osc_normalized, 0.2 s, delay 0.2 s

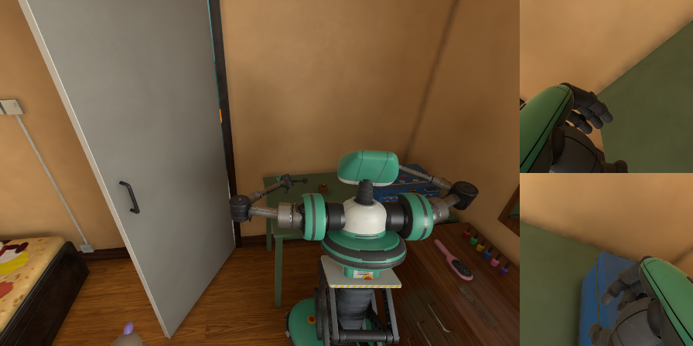R 567 -225 200, 19 11 -98, 96 -21 16, 15, tips 15 26 124, 16 67 125, 6 44 75, -10 40 66, -21 39 60. L 536 283 137, 27 2 -96, -96 -8 -27, 48, tips 15 -15 124, 21 -78 126, 4 -78 125, -12 -79 122, -27 -81 109. Base. Camera -751 379 1080, 84 3 -54, 2 -100 -3

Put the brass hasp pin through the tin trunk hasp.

[0.085, 0.251, -0.110, 0.048, 0.014, -0.160, 0.67, 0.000, 0.000, 0.000, 0.000, 0.000, 0.000, 0.000, 0.000, 0.000, 0.000, 0.000, 0.000, 0.000, 0.000, 0.000, 0.000, 0.000, 0.000, 0.000, 0.000, 0.000, 0.00, 0.000, 0.000, 0.000, 0.000, 0.000, 0.000, 0.000, 0.000, 0.000, 0.000, 0.000, 0.000, 0.000, 0.000, 0.000, 0.000, 0.000, 0.000]
